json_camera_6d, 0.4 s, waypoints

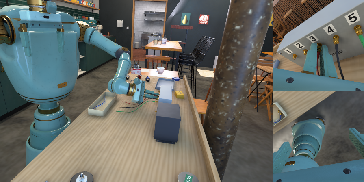R -309 -137 588, -5 94 35, -50 28 -82, 110. L 102 27 900, 95 24 21, -16 93 -34, 7. Base. Camera 1255, 5 -94 -35
{"right": {"position": [-0.309, -0.137, 0.588], "rotation": [0.866, 0.216, -0.451, -0.498, 0.278, -0.821], "gripper": 0.110}, "left": {"position": [0.102, 0.027, 0.900], "rotation": [0.279, -0.283, -0.918, -0.161, 0.928, -0.335], "gripper": 0.007}, "base": [0.000, 0.000, 0.000]}

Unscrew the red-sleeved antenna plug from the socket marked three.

{"right": {"position": [-0.309, -0.137, 0.588], "rotation": [0.866, 0.216, -0.451, -0.498, 0.278, -0.822], "gripper": 0.110}, "left": {"position": [0.102, 0.026, 0.901], "rotation": [0.426, -0.823, -0.375, -0.179, 0.329, -0.927], "gripper": 0.005}, "base": [0.000, 0.000, 0.000]}
